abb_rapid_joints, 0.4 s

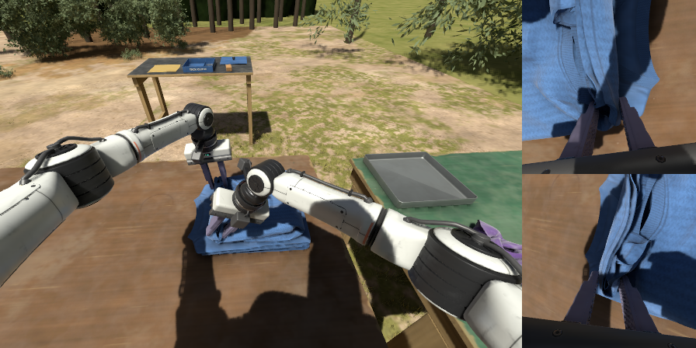R joints 69 -8 -84 60 81 -59 42, 468 222 875, 0 51 -86, 37 -80 -48, 33. L joints 76 26 -77 41 78 -78 -145, 651 296 870, 11 -4 -99, -35 93 -7, 34. Torso joints 400. Base. Head 14 40. Camera 152 21 1379, 74 19 -64, 25 -97 0
T_ROB_R: MoveAbsJ [69.1,-7.8,-83.6,60.3,80.6,-59.3,41.9], vmax, fine, tool0;
T_ROB_R: g_MoveTo 33.5;
T_ROB_L: MoveAbsJ [75.9,26.2,-77.4,41.4,77.6,-78.1,-145.1], vmax, fine, tool0;
T_ROB_L: g_MoveTo 34.0;
Set_torso [400.3];
Set_base [0.0,0.0,0.0];
Set_head [14.2,40.2];

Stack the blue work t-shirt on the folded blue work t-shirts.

T_ROB_R: MoveAbsJ [65.2,-9.7,-80.8,59.1,81.2,-53.6,37.2], vmax, fine, tool0;
T_ROB_R: g_MoveTo 33.6;
T_ROB_L: MoveAbsJ [75.2,32.8,-75.9,45.5,77.9,-79.0,-147.7], vmax, fine, tool0;
Set_base [-0.3,0.0,0.0];
Set_head [14.1,40.2];
